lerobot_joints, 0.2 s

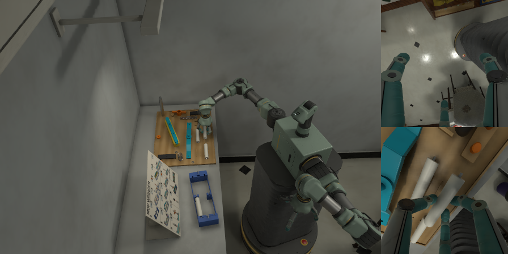R joints 88 86 -98 102 -121 96 4, 371 -530 58, 0 0 -100, -96 30 0, 27, tips 0 -25 146, 16 11 145, -16 11 145. L joints 153 76 -110 130 -108 145 -88, 253 359 330, 0 0 -100, 0 -100 0, 142, tips 0 82 147, 71 -41 147, -71 -41 147. Torso joints 305. Base. Camera 858 898 1624, -18 -68 -71, -95 31 -6
{"right_j1.pos": 88.2, "right_j2.pos": 85.7, "right_j3.pos": -98.0, "right_j4.pos": 101.9, "right_j5.pos": -121.4, "right_j6.pos": 96.2, "right_j7.pos": 4.5, "right_grip.pos": 19, "right_thumb_x.pos": 0.0, "right_thumb_y.pos": -24.5, "right_thumb_z.pos": 146.4, "right_index_x.pos": 16.0, "right_index_y.pos": 11.3, "right_index_z.pos": 144.7, "right_middle_x.pos": -16.1, "right_middle_y.pos": 11.4, "right_middle_z.pos": 144.8, "left_j1.pos": 153.3, "left_j2.pos": 75.9, "left_j3.pos": -110.2, "left_j4.pos": 130.3, "left_j5.pos": -108.1, "left_j6.pos": 144.6, "left_j7.pos": -88.2, "left_grip.pos": 100, "left_thumb_x.pos": 0.0, "left_thumb_y.pos": 82.0, "left_thumb_z.pos": 146.6, "left_index_x.pos": 71.1, "left_index_y.pos": -41.0, "left_index_z.pos": 146.5, "left_middle_x.pos": -71.1, "left_middle_y.pos": -41.0, "left_middle_z.pos": 146.5, "t1.pos": 304.9, "forward.pos": 0.0, "left.pos": 0.0, "turn_left.pos": 0.0}

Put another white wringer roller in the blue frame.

{"right_j1.pos": 89.8, "right_j2.pos": 86.1, "right_j3.pos": -96.7, "right_j4.pos": 102.3, "right_j5.pos": -122.4, "right_j6.pos": 100.1, "right_j7.pos": 2.7, "right_grip.pos": 8, "right_thumb_x.pos": 0.0, "right_thumb_y.pos": -13.7, "right_thumb_z.pos": 142.3, "right_index_x.pos": 10.1, "right_index_y.pos": 4.1, "right_index_z.pos": 141.1, "right_middle_x.pos": -11.1, "right_middle_y.pos": 2.6, "right_middle_z.pos": 141.8, "left_j1.pos": 153.3, "left_j2.pos": 75.9, "left_j3.pos": -110.2, "left_j4.pos": 130.3, "left_j5.pos": -108.1, "left_j6.pos": 144.6, "left_j7.pos": -88.2, "left_grip.pos": 100, "left_thumb_x.pos": 0.0, "left_thumb_y.pos": 82.0, "left_thumb_z.pos": 146.6, "left_index_x.pos": 71.1, "left_index_y.pos": -41.1, "left_index_z.pos": 146.5, "left_middle_x.pos": -71.1, "left_middle_y.pos": -41.0, "left_middle_z.pos": 146.5, "t1.pos": 304.9, "forward.pos": 0.0, "left.pos": 0.0, "turn_left.pos": 0.0}
